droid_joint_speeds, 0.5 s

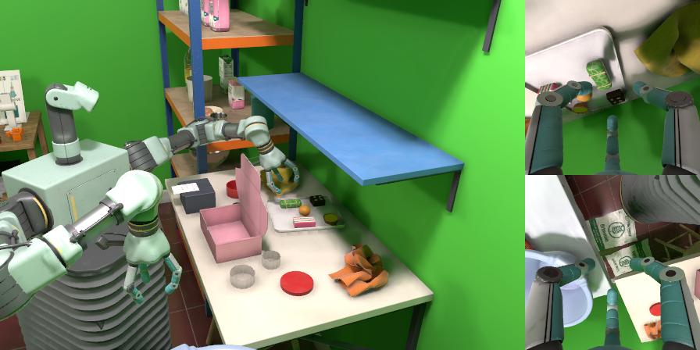R joints 105 35 -78 110 -120 133 120, 427 -145 191, 0 0 -100, 0 100 0, 58, tips 0 -37 146, 32 18 146, -32 18 146. L joints 125 101 -109 114 -146 109 117, 365 614 95, 35 29 -89, -76 64 -9, 67, tips 0 42 147, 36 -21 147, -36 -21 147. Torso joints 255. Base. Camera 1009 -695 846, -44 78 -44, 87 50 1

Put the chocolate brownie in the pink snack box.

[0.00, 0.00, 0.00, 0.01, 0.00, 0.00, 0.00, 0.60, 0.000, 0.000, 0.000, 0.000, 0.000, 0.000, 0.000, 0.000, 0.000, -0.34, -0.75, -0.14, -1.38, 0.82, -0.19, 0.57, 0.53, 0.000, 0.000, 0.000, 0.000, 0.000, 0.000, 0.000, 0.000, 0.000, 0.000, 0.000, 0.000, 0.000]
